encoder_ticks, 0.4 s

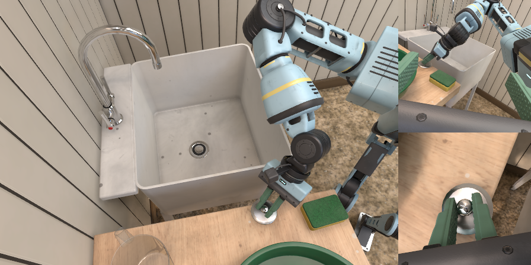R joints -3 121 26 133 -121 57 90, 502 -338 907, 59 -12 -80, -20 -98 0, 19. L joints 92 35 -27 104 -49 70 -35, 458 86 1153, -22 -97 -7, -98 22 3, 110. Torso joints 335. Camera 754 -299 1619, -41 -37 -83, -58 81 -8
2019,3429,2344,3565,677,2693,3069,19,3099,2443,1739,3236,1491,2846,1646,110,335

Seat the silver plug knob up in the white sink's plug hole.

2120,3408,2342,3560,787,2721,2975,1,3100,2443,1738,3236,1490,2846,1647,110,335
